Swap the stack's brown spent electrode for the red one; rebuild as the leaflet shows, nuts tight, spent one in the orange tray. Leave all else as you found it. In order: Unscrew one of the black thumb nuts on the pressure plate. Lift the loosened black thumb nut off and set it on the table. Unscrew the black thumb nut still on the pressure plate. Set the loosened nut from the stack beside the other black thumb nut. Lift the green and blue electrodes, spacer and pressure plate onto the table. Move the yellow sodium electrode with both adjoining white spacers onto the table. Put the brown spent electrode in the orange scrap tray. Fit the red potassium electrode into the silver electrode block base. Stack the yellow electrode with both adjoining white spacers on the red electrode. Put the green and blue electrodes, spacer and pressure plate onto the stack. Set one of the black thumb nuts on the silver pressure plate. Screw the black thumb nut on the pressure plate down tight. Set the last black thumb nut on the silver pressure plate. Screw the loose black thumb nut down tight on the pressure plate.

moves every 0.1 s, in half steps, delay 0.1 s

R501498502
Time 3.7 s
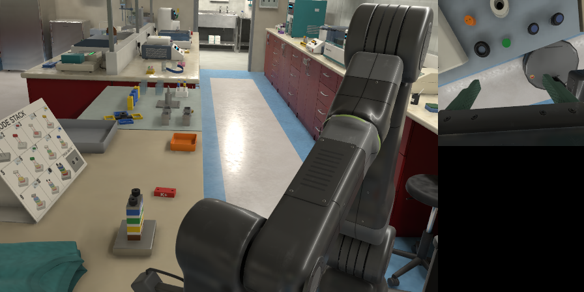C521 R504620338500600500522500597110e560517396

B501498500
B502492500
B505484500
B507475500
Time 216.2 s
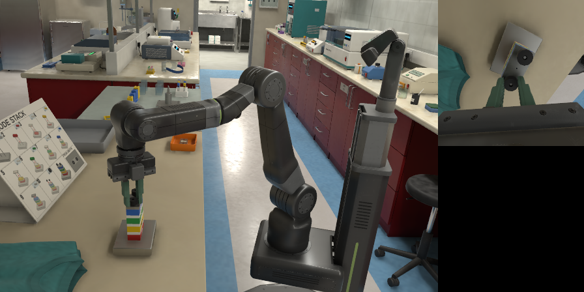C521 R450635480500600500590500544022e533562520

R500498504500556500500
R502498504500556500500
R502498504500556500500
R501498502500554500500
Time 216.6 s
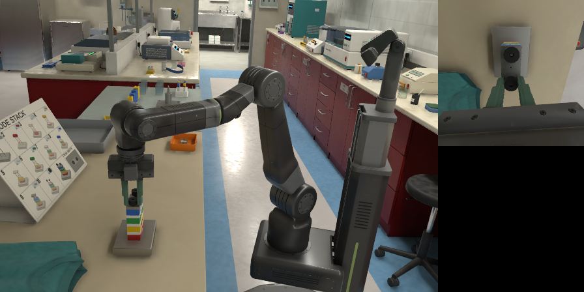C521 R450635481500600499600500505022e533562520

R501498502500542500500
R501498502500484500500
hold
hold
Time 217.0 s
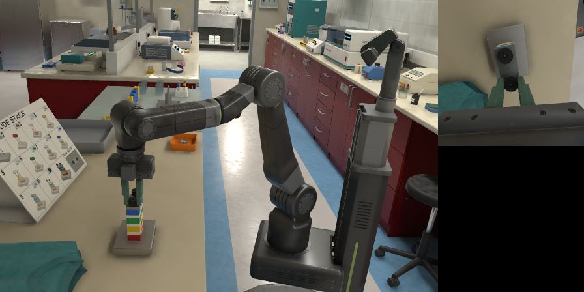C521 R450635481500600499600500501022e533562520

hold
hold
R503498501500512500500
R503498501500526500500
R501498502500532500500
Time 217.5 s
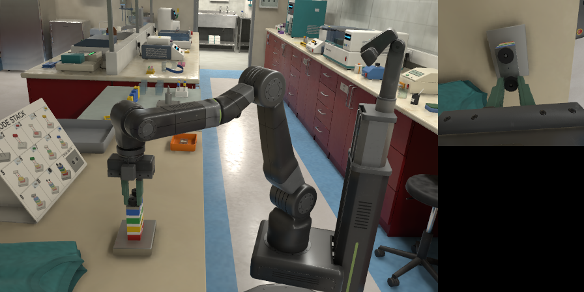C521 R450635481500600499600500493022e533562520

R501498502500532500500
R501498502501532502500
R501498502501528502500
R500498500498518501500
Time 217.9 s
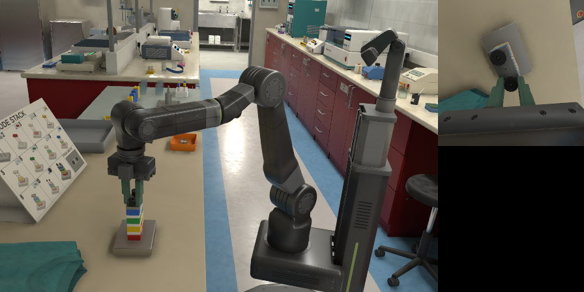C521 R450635481500600500596500471022e533562520

hold
hold
R501498502500502500520
hold
hold
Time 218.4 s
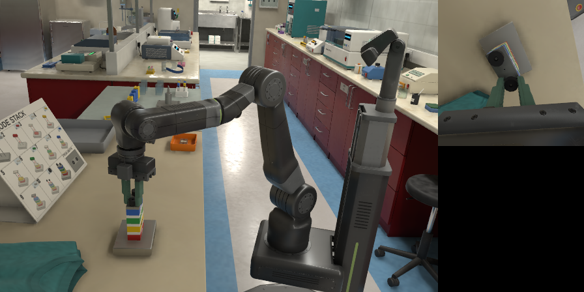C521 R450635481500600499595500468022e533562520

hold
R503496501
R503480501
R505462502500496500500
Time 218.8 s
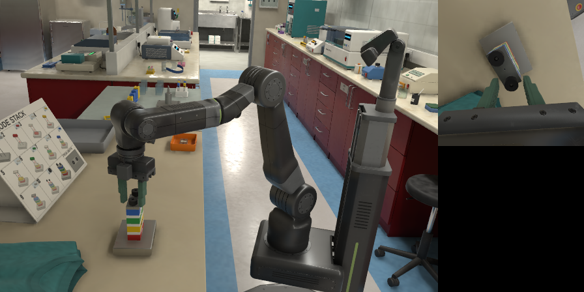C521 R450634481500600499595500468042e533562520

R516454506503470501500
R528458510506442500500
R538464512506422500500
R541472515507412501500
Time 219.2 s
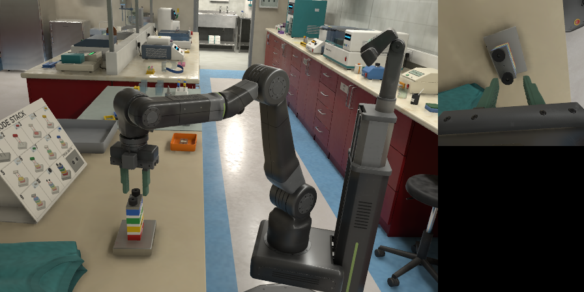C521 R454626482500600502600500497042e538560522

R544476516507408501500
R543476515508408503500
R541476515506408504500
R543476515506408504500
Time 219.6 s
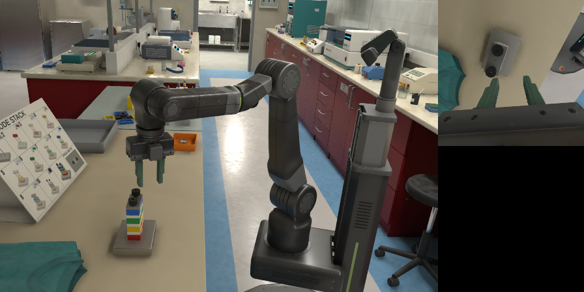C521 R463620485495600506579501562042e548556528

R542476513504408505500
R541476511502408506500
R538478512502416506500
R532482510502428506500
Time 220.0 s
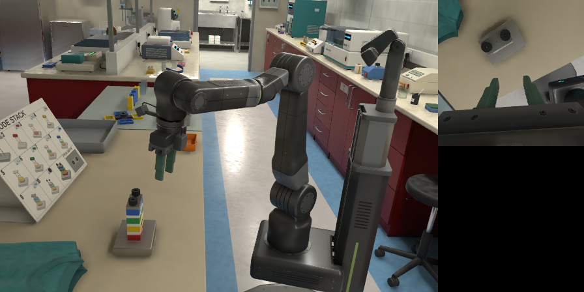C521 R472615487487599502521500598042e559553536

R519488505502458504500
R505496502499486503500
hold
hold
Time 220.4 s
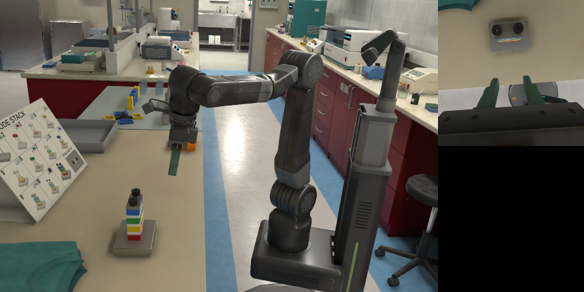C521 R475614488484599499495500600042e562553539

R501498502
hold
hold
hold
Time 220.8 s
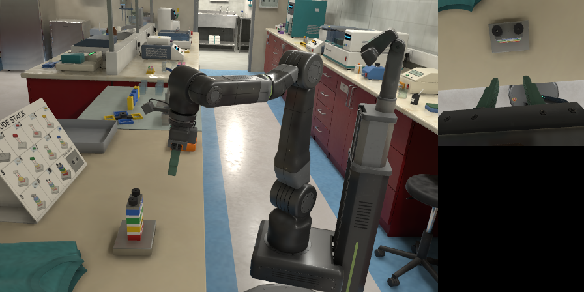C521 R475614488484599499495500600042e562553539

hold
hold
hold
hold
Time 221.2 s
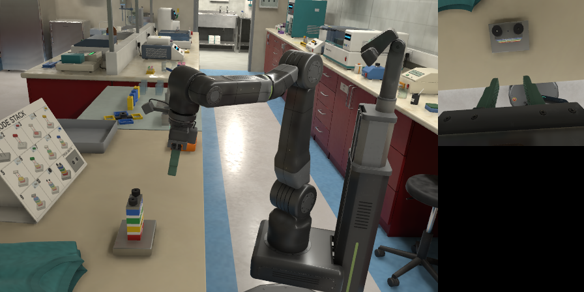C521 R475614488484599499495500600042e562553539

done
